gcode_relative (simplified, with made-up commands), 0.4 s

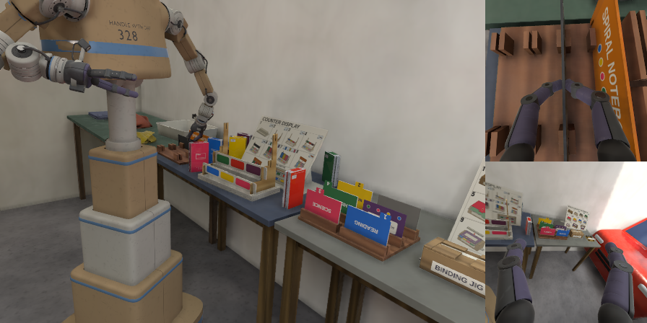R 305 -306 438, 81 55 -20, 58 -74 35, 126, tips 0 -74 146, 0 74 147. L -94 670 63, -50 28 -82, 49 87 0, 0, tips 0 4 145, 0 -10 145. Base. Camera 884 -1000 506, -36 89 -28, 92 38 5

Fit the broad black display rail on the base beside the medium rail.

T2 G91 G1 X0.1 Y0.8 Z9.3
T2 M100 (thumb) 0.0 0.9 0.5
